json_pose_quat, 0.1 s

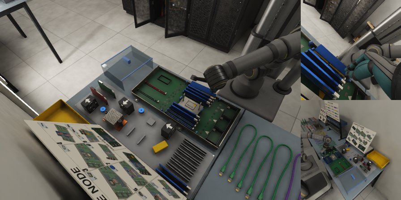R 292 -103 65, 1 0 -100, -100 0 -1, 0, tips 11 34 104, 19 40 105, 3 42 104. Base. Camera 824 6 684, -42 -40 -81, -63 77 -5
{"arm": {"position": [0.292, -0.103, 0.065], "rotation": [0.002, -0.706, 0.708, -0.004], "gripper": 0.000, "thumb": [0.011, 0.034, 0.104], "index": [0.019, 0.040, 0.105], "middle": [0.003, 0.042, 0.104]}, "base": [0.000, 0.000, 0.000]}

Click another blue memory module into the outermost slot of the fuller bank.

{"arm": {"position": [0.283, -0.114, 0.074], "rotation": [0.059, -0.707, 0.703, -0.052], "gripper": 0.005, "thumb": [0.011, 0.028, 0.104], "index": [0.019, 0.050, 0.106], "middle": [0.003, 0.050, 0.105]}}
